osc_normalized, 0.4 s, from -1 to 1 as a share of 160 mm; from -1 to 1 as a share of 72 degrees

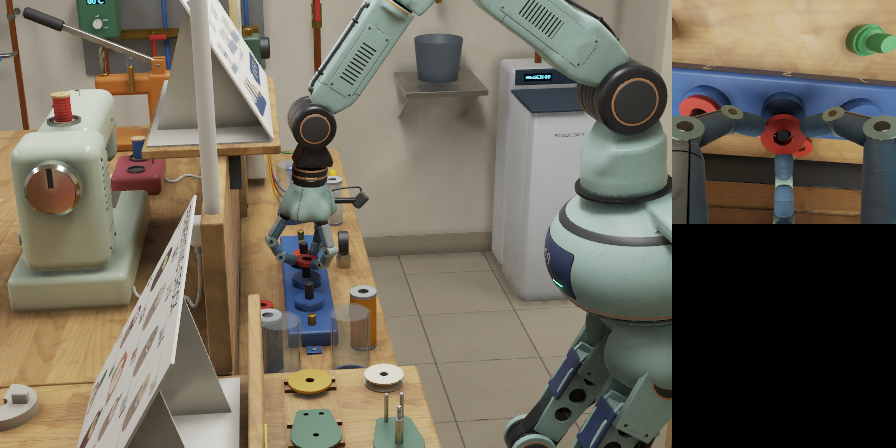R 518 24 39, 6 -1 -100, 44 90 2, 34, tips 0 -27 132, 21 12 132, -21 12 132. Base. Camera 603 1614 747, -8 -93 -37, -100 9 -2

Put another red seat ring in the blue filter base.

[0.005, -0.001, -0.062, 0.000, 0.000, 0.000, 0.73, 0.000, 0.000, 0.000, 0.000, 0.000, 0.000, 0.000, 0.000, 0.000, 0.000, 0.000, 0.000]
